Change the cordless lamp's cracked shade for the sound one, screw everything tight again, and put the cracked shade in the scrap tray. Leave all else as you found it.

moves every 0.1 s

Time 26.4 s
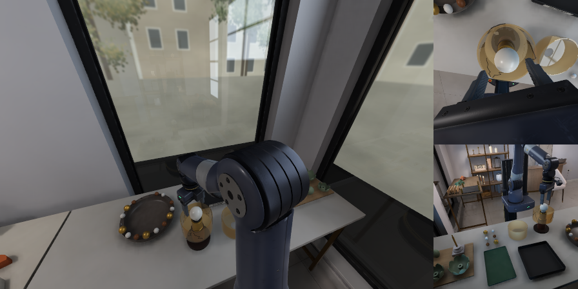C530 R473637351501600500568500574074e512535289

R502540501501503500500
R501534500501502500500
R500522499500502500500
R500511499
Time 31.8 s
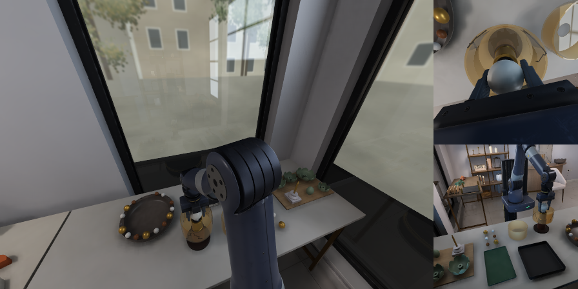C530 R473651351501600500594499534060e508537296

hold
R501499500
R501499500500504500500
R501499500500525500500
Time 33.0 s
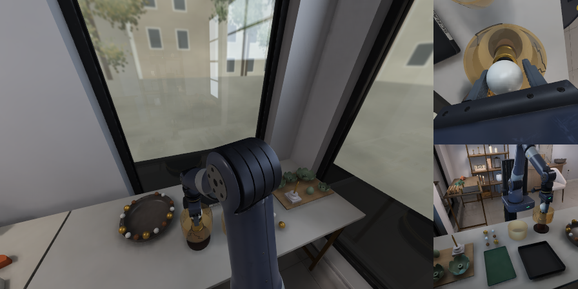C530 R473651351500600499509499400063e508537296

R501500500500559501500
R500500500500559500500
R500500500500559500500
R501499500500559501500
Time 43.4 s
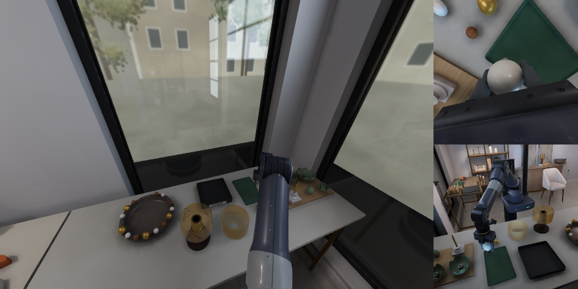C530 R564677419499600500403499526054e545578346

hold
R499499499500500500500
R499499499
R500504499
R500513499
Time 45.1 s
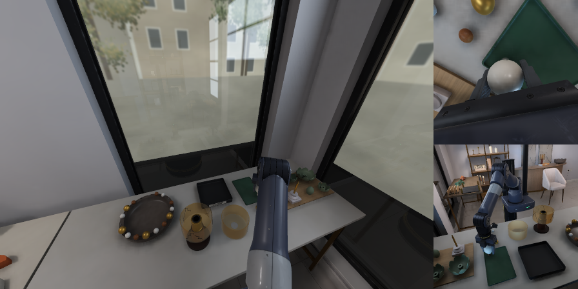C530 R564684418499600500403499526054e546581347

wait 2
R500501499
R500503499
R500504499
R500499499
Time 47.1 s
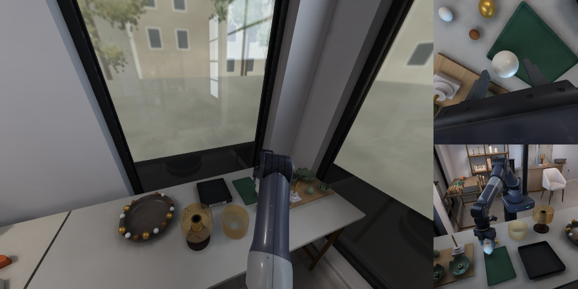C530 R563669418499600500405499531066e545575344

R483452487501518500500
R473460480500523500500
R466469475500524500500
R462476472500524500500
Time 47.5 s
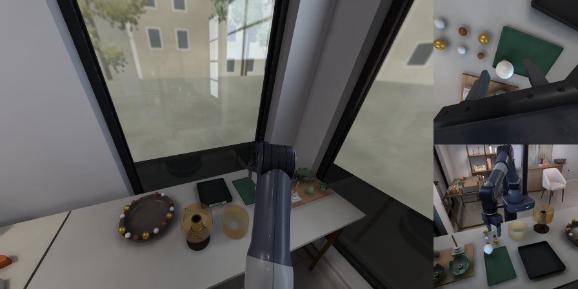C530 R551653409500600501421499561066e538560334

R460481470500523500500
R459485470500523500500
R458488470500524500500
R458491469500524501500
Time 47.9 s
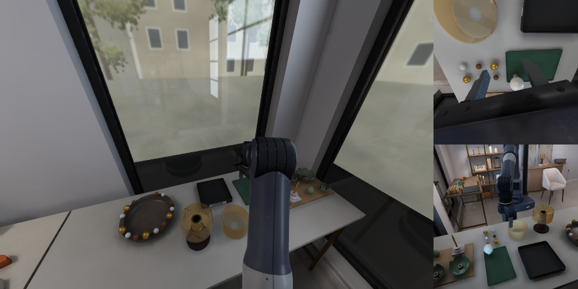C530 R533647396500600501448499585066e529548321

R458492469500523501500
R459493470500523501500
R458494470500524501500
R458494469500524500500
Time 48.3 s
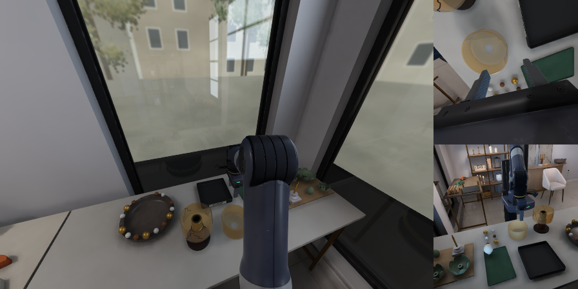C530 R514644382500600501481499598066e522541310

R457494469500524500500
R457495469500524501500
R458496469500524501500
R458497469500524501500
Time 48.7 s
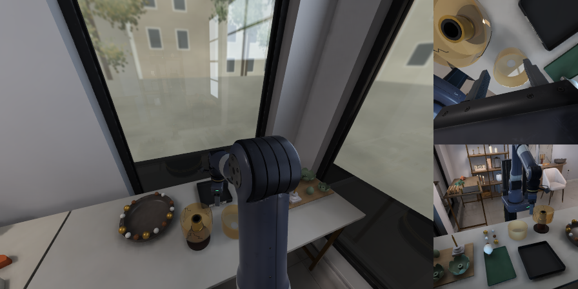C530 R495642368501600501518499598066e516537300

R457498469500524501500
R459501470500524501500
R459504471500524501500
R465509475499524501500
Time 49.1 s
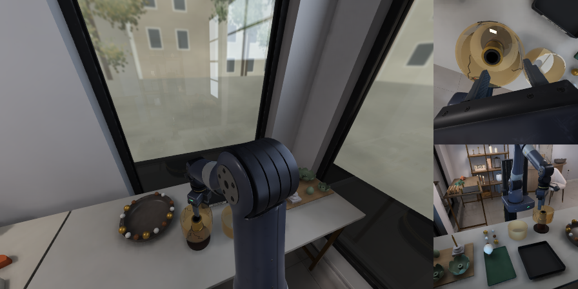C530 R477643355501600501551499586066e512536293

R477513483500524501500
R489512492500518501500
R496506497500509501500
R500501499
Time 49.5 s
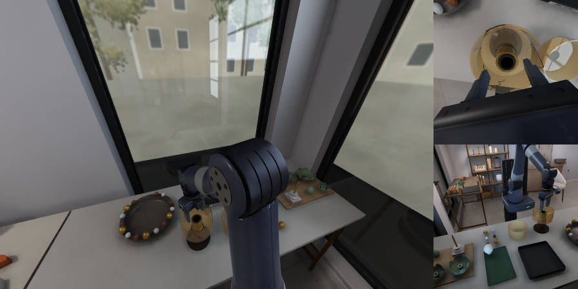C530 R472647351501600501569499573066e509536294

hold
hold
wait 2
R502500501
hold
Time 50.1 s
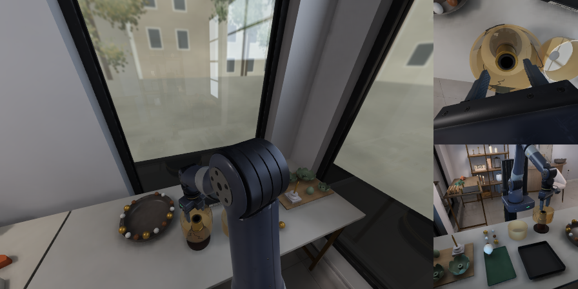C530 R473647351500600501568499573066e509536294

hold
hold
R501510500500501500500
R501522500
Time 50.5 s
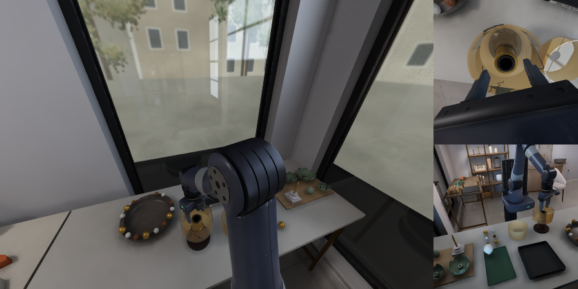C530 R473650352501600501569499572066e509537295

R500530501500502500500
R500532501500502500500
R501528500500502500500
R501519499
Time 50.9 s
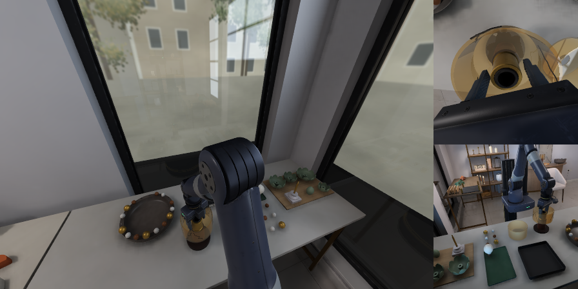C530 R473662352501600500571499570066e504540303

R501510499
hold
hold
R500499500500500500479
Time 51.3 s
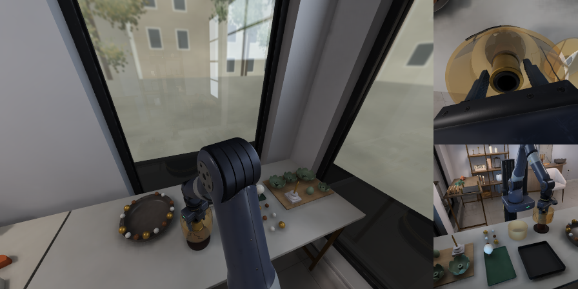C530 R473665352501600500571499570065e503541304

hold
hold
hold
hold
hold
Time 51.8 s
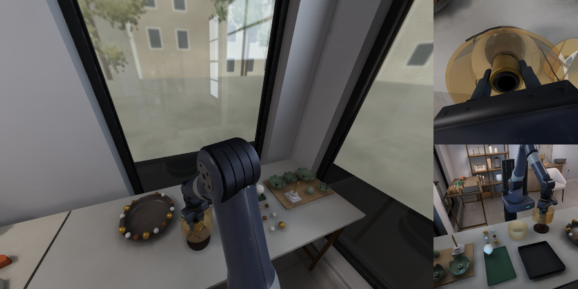C530 R473665352501600500571499570051e503541304

R500499499500475500493
R500499499500450500504
R500499498500442500500
R501499498500441500500
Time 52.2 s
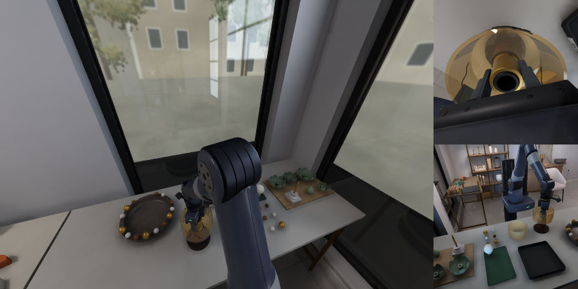C530 R473664352500600501508499600051e503541304

R501499499500441499500
R501499499500442499500
R501499499500442499500
R501499499500440499500
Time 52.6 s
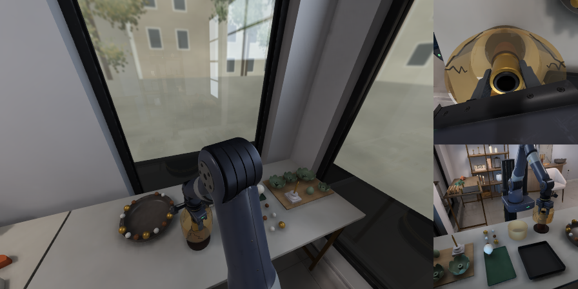C530 R473664351499600501428499569051e503541304

R501499499500441499500
R501499499499440499500
R501499499499440499500
R501499499499441499500
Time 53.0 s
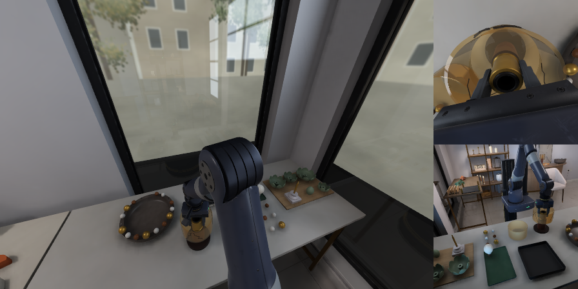C530 R473664351499600500401499485051e504541304

R501499499500441499500
R501499499500441499500
R501499499500441499500
R501499500500441499500
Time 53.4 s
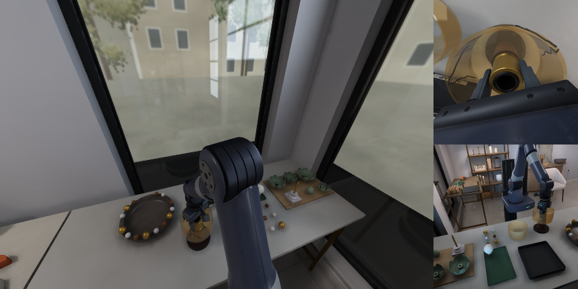C530 R473664351499600499450499413051e504541304

R501499500500441499500
R500499500501441499500
R500499500501440499500
R500499500500441500500
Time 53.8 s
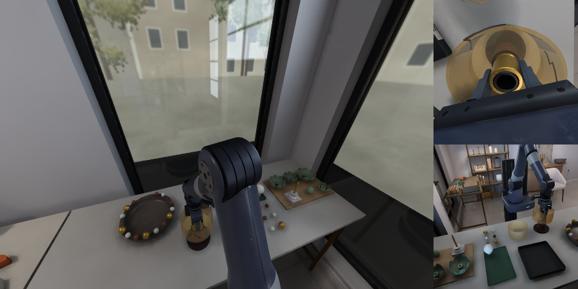C530 R473664352500600499536499407051e503541304

R500499499500440500500
R500499499500441500500
R500499499500442500500
R500499499500441500500
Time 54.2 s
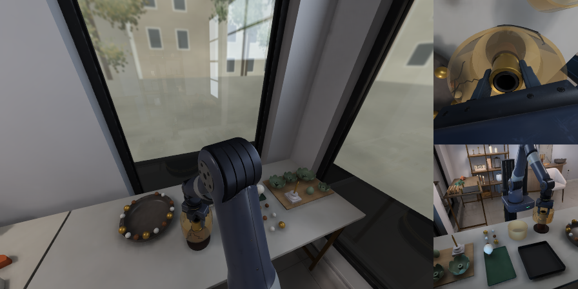C530 R473664352500600500596499471051e503541304

R500499499500441499500
R500499499500445499500
R500500499500466499500
R500500499500488499500
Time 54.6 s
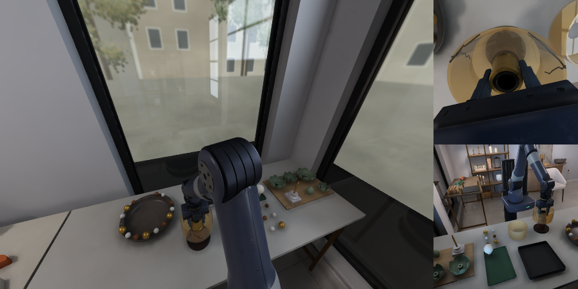C530 R473664352500600500595500532051e503541304

hold
hold
R501500499500500499510
R501500499500500499509
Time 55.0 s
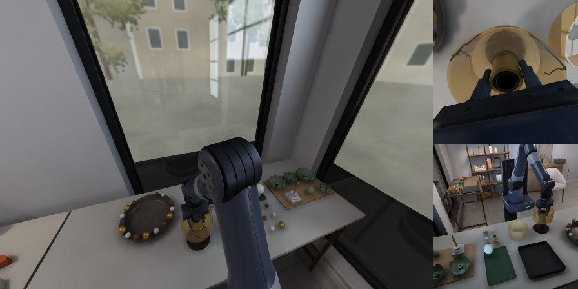C530 R473664352501600500594499534057e503541304

hold
hold
R500499500500505500500
R500499500500525501500
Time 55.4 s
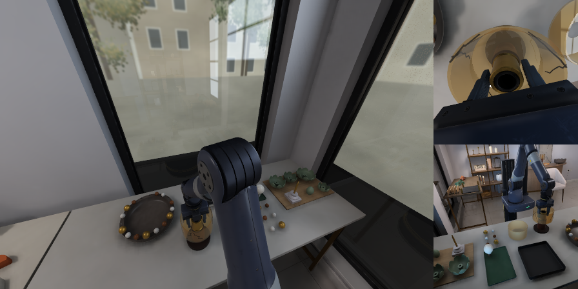C530 R473664352501600500595499531060e503541304

R501499499500547501500
R501500499500557500500
R501500500500559500500
R501500500500560501500
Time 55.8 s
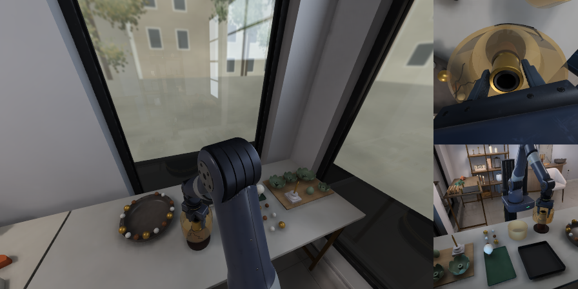C530 R473664352501600499583499444060e503541304

R501499499500559501500
R500499499500559500500
R500499500500560500500
R501500500500558500500
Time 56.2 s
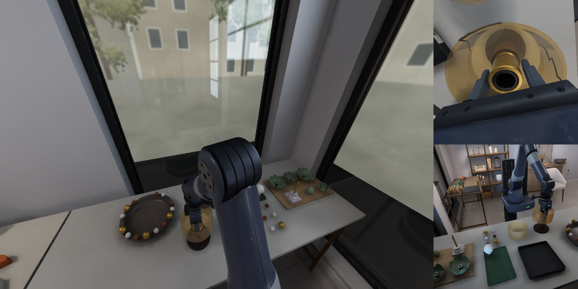C530 R473664352500600499519499402060e503541304

R501500500500558501500
R501500500500559501500
R501499499500559500500
R501499499500559500500
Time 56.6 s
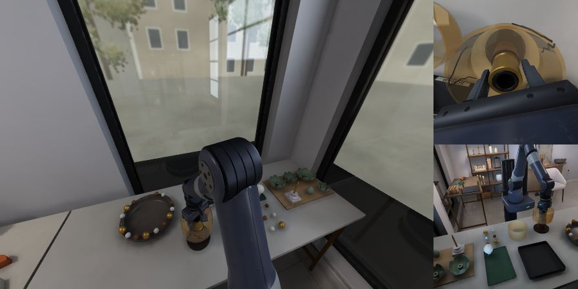C530 R473664352499600499428499431060e503541304

R500500500500559500500
R500500500500560500500
R501499500501559501500
R501499499501560501500
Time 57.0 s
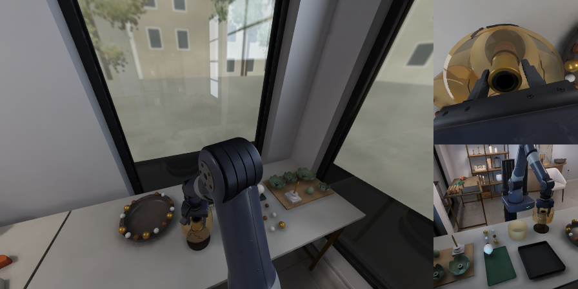C530 R473664352499600501401499514060e504541304

R501500499500560500500
R501500500500559500500
R501499500500560501500
R501499500501559501500
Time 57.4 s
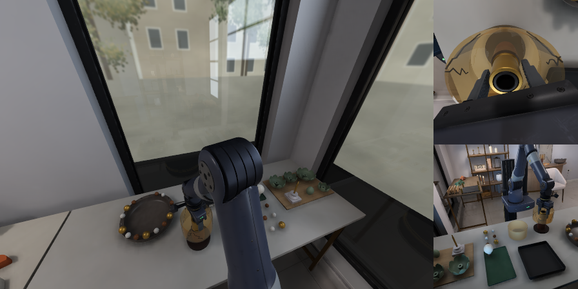C530 R473664352500600501450499587060e503541304

R501500500500558500500
R500500499500559500500
R500499499500560500500
R501499499501559501500
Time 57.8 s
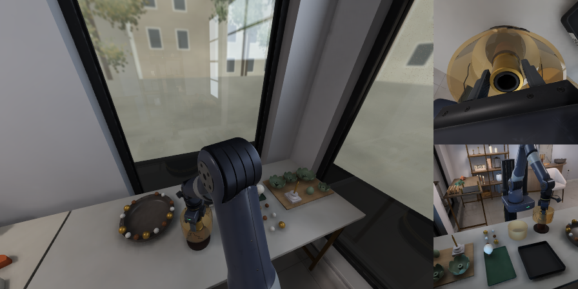C530 R473664352501600500537499593060e503541304

R501500500501556501486
R501500500500534500500
hold
hold
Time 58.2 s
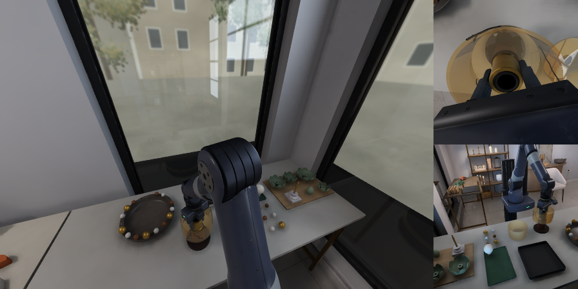C530 R473664352501600500571499570051e503541304

R500499499500496500500
R500499499500475500493
R500499499500453500504
R500499499500442500500
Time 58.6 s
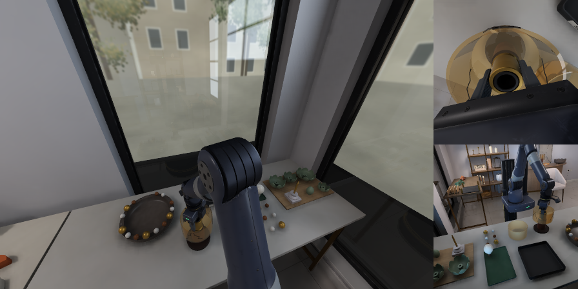C530 R473664352500600501531499595051e503541304

R500499499500441500500
R500499499500441499500
R500499500500440499500
R500499500500439500500
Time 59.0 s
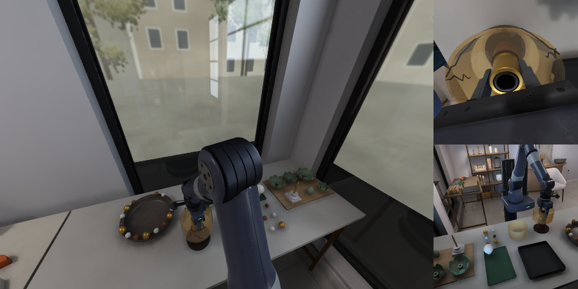C530 R473664352500600501444499583051e503541303

R500499500500441500500
R500499500500442500500
R500499500500441500500
R500499500500440499500
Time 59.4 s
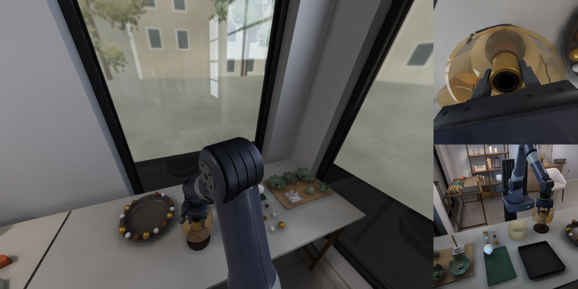C530 R473664352499600501400499507051e504541303

R500499500500441499500
R500499500500442499500
R500499499500440499500
R500499499500441499500
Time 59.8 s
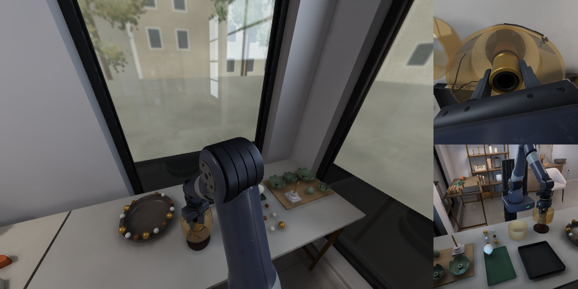C530 R473664351499600500432499427051e504541303

R500499499500441499500
R500499499500441499500
R500499499500441499500
R500499499500440500500
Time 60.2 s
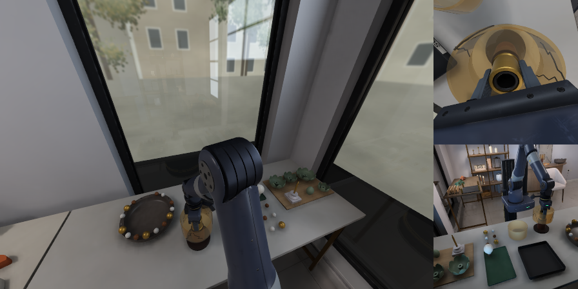C530 R473663352500600499515499401051e503541304

R500499499500441500500
R500499499500441500500
R500499499500440500500
R500499499500442500500
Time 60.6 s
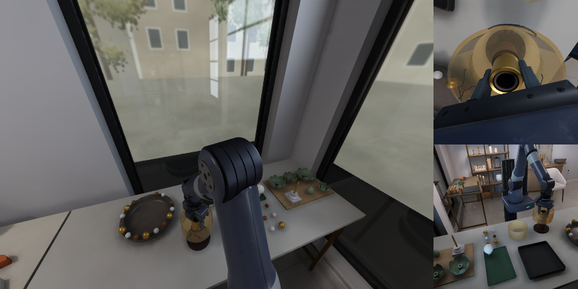C530 R473663352500600500587499450051e503541304

R500499499500441500500
R500499499500441499500
R500499499500445499500
R500499499499466499500
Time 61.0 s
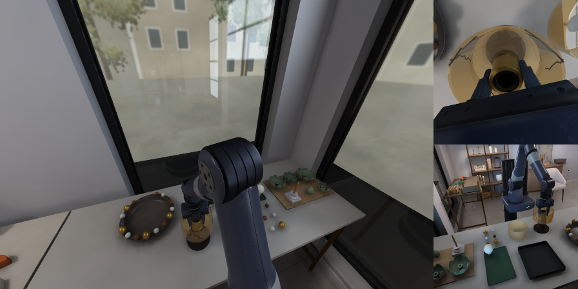C530 R473663352500600500596500529051e503541303

hold
R500499499500498500500
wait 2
R501499499500500500500
hold
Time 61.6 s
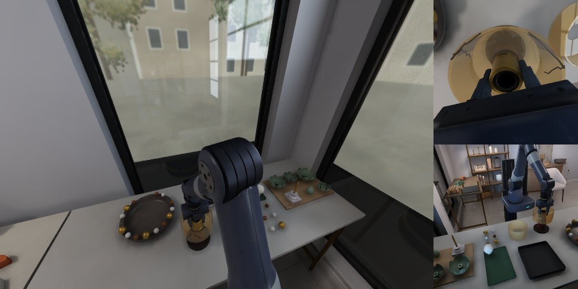C530 R473663352500600500594500535050e503541303

hold
hold
R501499499500500500500
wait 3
R501499499500500500510
hold
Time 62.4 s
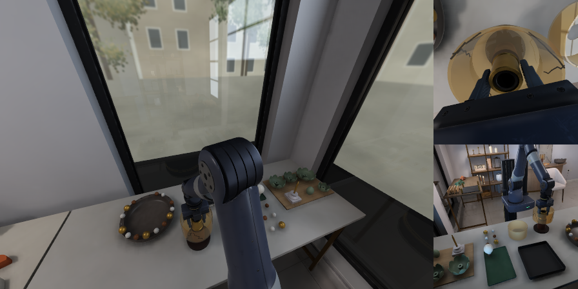C530 R473663352500600500594500535056e504541303

hold
hold
hold
R500500500500515500500
R500500500500537500500
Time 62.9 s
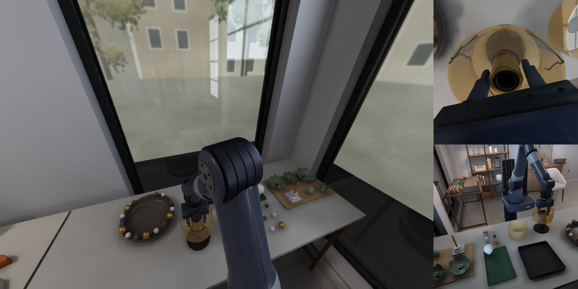C530 R473663352501600500597500526060e503541303

R500499500500551500500
R501499499500557500500
R501500499500559500500
R501500500501559500500
